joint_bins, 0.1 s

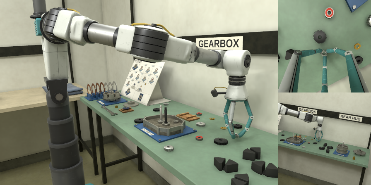R joints 67 62 -79 76 81 -77 -10, 585 -539 30, 0 0 -100, 91 42 0, 19, tips 0 -17 199, 12 7 198, -14 9 199. Torso joints 396. Base. Camera -118 -1145 416, 43 88 -22, 89 -45 -6

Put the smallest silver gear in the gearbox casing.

129 138 134 140 135 129 127 6 128 128 128 128 128 128 128 128 128 128 128 128 128
